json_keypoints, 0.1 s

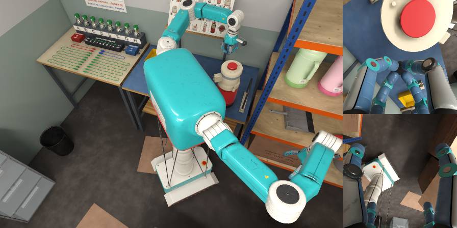R 334 -508 1108, 1 -2 -100, -96 -29 -1, 126, tips 0 -72 124, 72 0 123, 0 73 123, -73 0 123. L 422 219 1156, -1 1 -100, -45 -89 0, 11, tips 0 12 120, 12 0 120, 0 -11 120, -12 0 120. Base. Camera -256 -611 2019, 18 54 -82, 92 -40 -6
{"right": {"points": [332.6, -505.5, 1227.8, 404.1, -486.5, 1108.4, 264.5, -529.6, 1107.3], "thumb": [0.0, -72.4, 123.5], "index": [72.5, 0.0, 123.2], "middle": [0.0, 72.7, 123.3], "ring": [-72.6, 0.0, 123.2]}, "left": {"points": [423.5, 218.8, 1276.4, 415.1, 205.8, 1156.4, 429.0, 233.0, 1156.4], "thumb": [0.0, 12.4, 120.5], "index": [11.9, 0.0, 119.6], "middle": [0.0, -11.5, 119.6], "ring": [-11.7, 0.0, 119.6]}, "base": [0.0, 0.0, 0.000]}

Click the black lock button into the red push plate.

{"right": {"points": [332.8, -505.7, 1228.1, 404.0, -486.6, 1108.5, 264.4, -529.7, 1107.7], "index": [72.7, 0.0, 123.4], "middle": [0.0, 73.0, 123.8], "ring": [-72.5, 0.0, 123.5]}, "left": {"points": [445.8, 169.8, 1286.3, 437.2, 162.7, 1166.4, 451.0, 177.2, 1166.2], "thumb": [0.0, -2.6, 111.1], "index": [-10.0, 1.0, 103.7], "middle": [0.0, 8.6, 106.6], "ring": [10.2, 1.0, 103.8]}}
